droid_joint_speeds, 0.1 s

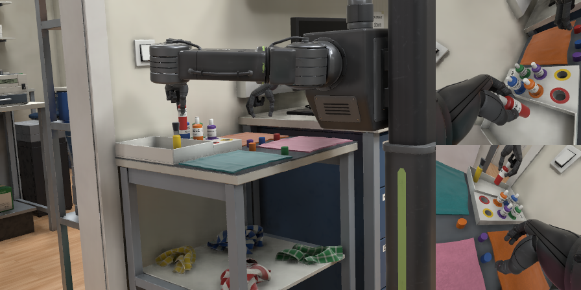R joints 104 58 -105 114 -96 49 -160, 513 -163 903, 0 0 -100, 76 64 0, 42, tips 13 12 105, 20 66 106, 5 67 105, -9 34 56, -18 33 50. L joints 95 41 -87 93 82 -60 18, 597 112 941, 1 0 -100, -81 59 0, 18, tips 12 -24 104, 20 -54 105, 6 -55 105, -9 -35 47, -18 -35 43. Torso joints 607. Base. Camera -671 1260 1095, 69 -71 -15, -72 -69 -5

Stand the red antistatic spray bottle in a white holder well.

[-0.01, 0.00, -0.01, 0.00, -0.02, -0.01, 0.01, 0.48, 0.000, 0.000, 0.000, 0.000, 0.000, 0.000, 0.000, 0.000, 0.000, 0.000, 0.000, 0.000, 0.000, 0.000, 0.000, 0.06, -0.15, -0.09, 0.30, -0.16, 0.01, 0.38, 0.96, 0.000, 0.000, 0.000, 0.000, 0.000, 0.000, 0.000, 0.000, 0.000, 0.000, 0.000, 0.000, 0.000, 0.000, 0.000, 0.006, 0.000, 0.000, 0.00]
